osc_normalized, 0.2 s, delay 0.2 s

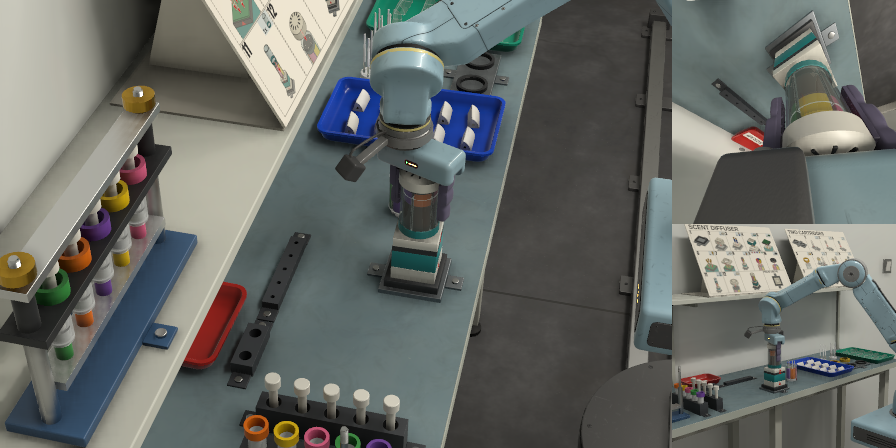R 512 282 130, 0 0 -100, -94 35 0, 56. Camera 310 1399 1001, 19 -75 -63, -97 -25 0

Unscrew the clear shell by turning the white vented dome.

[0.004, 0.033, 0.000, 0.011, -0.006, 0.349, -0.32]
